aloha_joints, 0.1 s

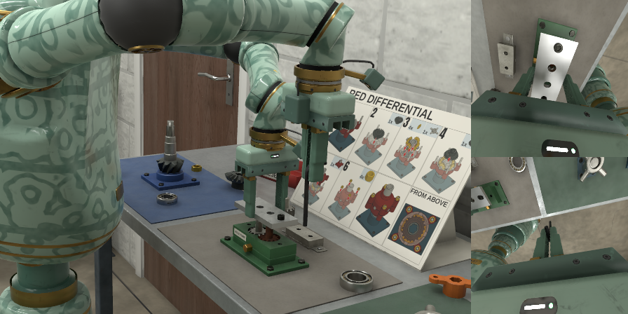R joints 121 48 -113 101 136 -100 46, 479 -259 249, 0 1 -100, 54 -84 0, 5. L joints 91 13 -102 97 112 -93 54, 421 8 94, 0 0 -100, -85 -53 0, 56. Torso joints 370. Base. Camera 390 -1222 540, -2 96 -27, 100 3 3
[1.588, 0.231, -1.779, 1.686, 1.946, -1.615, 0.949, 0.51, 2.106, 0.838, -1.977, 1.755, 2.382, -1.741, 0.808, 0.05, 0.370, 0.000, 0.000, 0.000]

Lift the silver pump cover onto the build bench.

[1.582, 0.265, -1.772, 1.745, 1.934, -1.627, 0.855, 0.41, 2.107, 0.837, -1.977, 1.757, 2.382, -1.741, 0.810, 0.00, 0.370, 0.000, 0.000, 0.000]
